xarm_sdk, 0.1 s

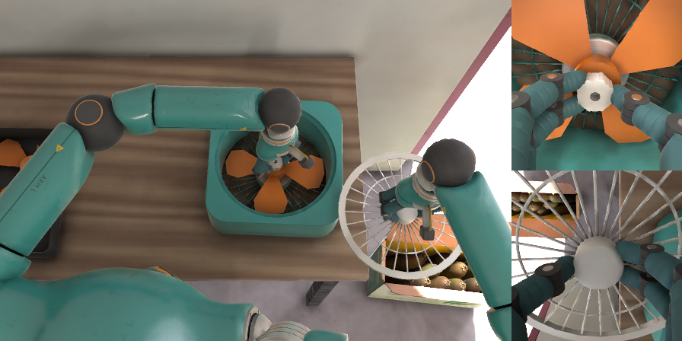R 340 -443 170, 0 -1 -100, -10 99 -1, 31, tips 0 -25 145, 12 23 146, -12 25 146. L 440 -194 86, 0 0 -100, -79 61 0, 17, tips 0 18 145, 12 -16 147, -12 -17 146. Base. Camera 22 -200 1156, 35 4 -94, 12 -99 0
right.set_servo_cartesian([340.0, -442.7, 170.5, -179.6, -0.3, -174.2])
right.set_gripper_position(212)
right.move_thumb(0.0, -24.8, 144.9)
right.move_index(11.5, 22.8, 145.9)
right.move_middle(-11.5, 24.7, 145.8)
left.set_servo_cartesian([439.6, -194.1, 86.2, -179.9, 0.0, -127.5])
left.set_gripper_position(116)
left.move_thumb(0.0, 18.0, 145.2)
left.move_index(11.5, -15.9, 146.9)
left.move_middle(-11.5, -16.7, 146.1)
base.move(0.0, 0.0, 0.0)

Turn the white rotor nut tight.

right.set_servo_cartesian([340.1, -442.9, 170.6, -179.6, -0.3, -174.2])
right.set_gripper_position(112)
right.move_thumb(0.0, 7.1, 130.9)
right.move_index(11.5, -3.2, 135.0)
right.move_middle(-11.5, -3.9, 133.1)
left.set_servo_cartesian([441.5, -192.8, 86.2, -179.9, 0.0, -154.0])
left.set_gripper_position(26)
left.move_thumb(0.0, 19.0, 145.2)
left.move_index(11.5, -14.9, 146.9)
left.move_middle(-11.5, -17.7, 146.1)
base.move(-0.1, 0.0, 0.0)
